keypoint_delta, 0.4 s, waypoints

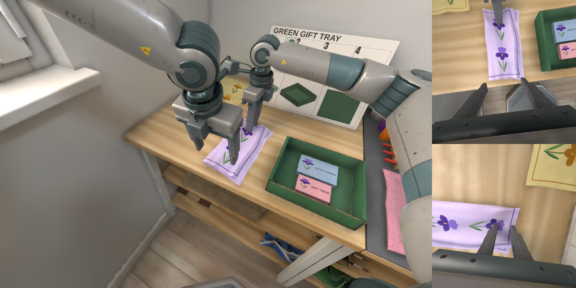R 134 433 529, 0 100 0, 57 0 82, 32. L 1 346 316, 12 97 21, 88 0 -48, 90. Base. Head -10 45. Camera 448, 0 71 71, 100 0 0

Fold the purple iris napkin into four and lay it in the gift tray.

R500505500 L500500500 B500500500
